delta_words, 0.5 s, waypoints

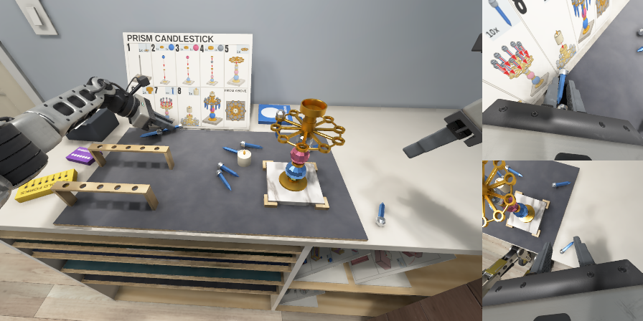R 317 222 268, -20 90 37, 88 0 47, 42. L -242 378 568, 59 71 38, 43 12 -89, 17. Base. Head 3 44. Camera 412, 0 69 72, 100 0 0

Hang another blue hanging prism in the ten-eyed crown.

R right 0 L down 7 away 1 tipaway 0 B500500500 E500500
